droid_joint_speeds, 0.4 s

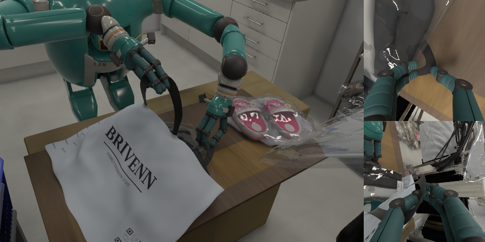R joints 112 64 -66 114 -140 63 -95, 662 -69 259, 86 28 -42, 46 -12 88, 0, tips 0 0 144, 12 1 145, -12 -1 146. L joints 98 47 -59 67 89 -71 -42, 674 93 25, 17 -37 -91, -13 91 -39, 24, tips 0 21 145, 12 -20 146, -12 -20 146. Torso joints 368. Camera 1187 -364 618, -66 45 -60, 53 85 6

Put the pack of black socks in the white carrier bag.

[0.00, 0.00, 0.00, 0.00, 0.00, 0.00, 0.00, 1.00, 0.000, 0.000, 0.000, 0.000, 0.000, 0.000, 0.000, 0.000, 0.000, 0.00, 0.00, 0.00, 0.00, 0.00, 0.00, 0.00, 0.76, 0.000, 0.000, 0.000, 0.000, 0.000, 0.000, 0.000, 0.000, 0.000, 0.000]
